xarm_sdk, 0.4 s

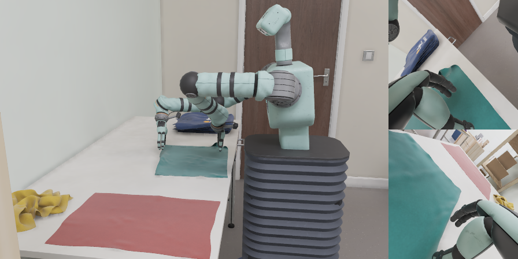R 563 -88 859, 0 0 -100, -6 100 0, 57, tips 13 5 104, 18 74 105, 3 74 105. L 292 -106 860, 0 0 -100, -7 100 0, 56, tips 12 -5 105, 18 -74 105, 3 -74 105. Base. Camera 167 1491 1359, 15 -96 -25, -99 -15 0
right.set_servo_cartesian([562.5, -88.1, 859.5, -179.9, -0.2, -176.6])
right.set_gripper_position(598)
right.move_thumb(12.5, 4.9, 104.3)
right.move_index(17.5, 74.2, 105.1)
right.move_middle(3.3, 74.3, 105.1)
left.set_servo_cartesian([292.3, -105.7, 859.8, 179.9, 0.0, -176.2])
left.set_gripper_position(596)
left.move_thumb(12.3, -5.0, 104.7)
left.move_index(17.9, -74.1, 105.1)
left.move_middle(3.4, -74.2, 105.0)
base.move(0.0, 0.0, 0.0)

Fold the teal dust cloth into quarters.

right.set_servo_cartesian([562.1, -88.1, 853.9, -179.9, -0.1, -176.6])
right.set_gripper_position(602)
right.move_thumb(12.6, 5.3, 104.4)
right.move_index(17.5, 74.3, 105.0)
right.move_middle(3.3, 74.0, 105.1)
left.set_servo_cartesian([293.7, -106.1, 855.0, 179.9, -0.1, -176.2])
left.move_thumb(12.3, -4.9, 104.3)
left.move_index(18.3, -73.4, 105.0)
left.move_middle(3.3, -73.7, 105.2)
